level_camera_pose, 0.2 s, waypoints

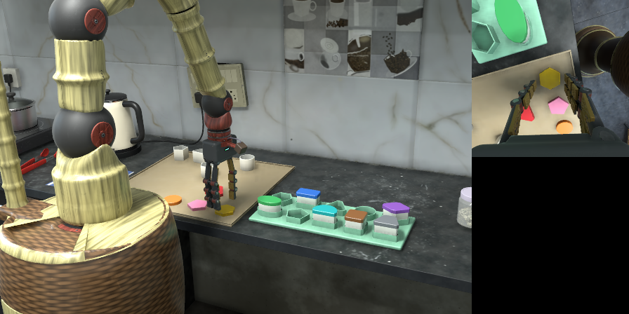R -68 658 1431, 0 100 0, -66 0 -75, 65. Camera 709, -2 35 94, 100 5 0
R483664608500600500434500425065

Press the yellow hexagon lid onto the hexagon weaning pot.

hold
